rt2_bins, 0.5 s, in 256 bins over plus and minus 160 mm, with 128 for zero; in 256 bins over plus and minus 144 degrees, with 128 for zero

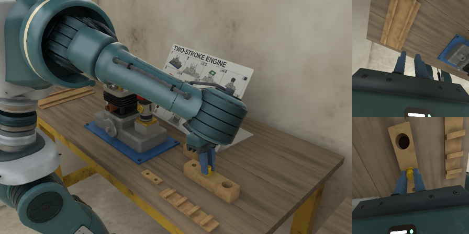R 350 -330 55, -1 -14 -99, -100 0 1, 17. L 315 471 261, 1 -1 -100, 23 -97 1, 22. Base. Camera -237 -821 619, 61 65 -46, 73 -69 0

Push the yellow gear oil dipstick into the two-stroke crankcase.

0 133 136 186 128 128 128 254 128 128 128 128 128 128 205 128 128 128
